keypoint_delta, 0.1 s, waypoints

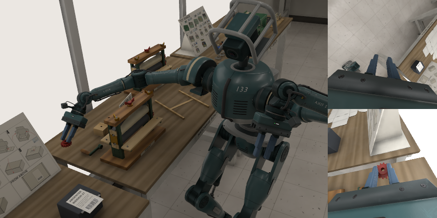R -501 903 1284, -40 65 -65, -86 -1 51, 26. L 266 678 838, -32 89 -32, -94 -35 -3, 25. Base. Camera 986, -3 51 86, 100 5 0

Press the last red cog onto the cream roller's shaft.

R499422500480499511524500485 L500499500 B500500500
